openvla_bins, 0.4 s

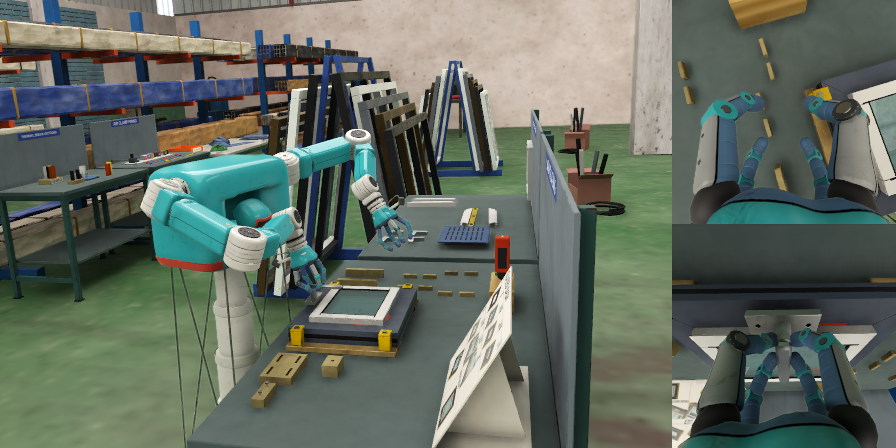R -60 186 1893, 39 91 13, 81 -41 42, 20, tips 0 -18 122, 17 0 123, 0 16 122, -17 0 122. L 209 59 2092, 53 84 -12, 9 -20 -97, 60, tips 0 37 123, 36 0 123, 0 -37 123, -37 0 123. Base. Camera 712, -5 -97 -22

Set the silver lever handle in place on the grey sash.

128 136 130 128 128 128 12 128 128 128 128 128 128 128 128 129 128 128 128 128 128 128 128 128 128 122 128 128 128 128 128 128 128 128 128 128 128 128 128 128 128
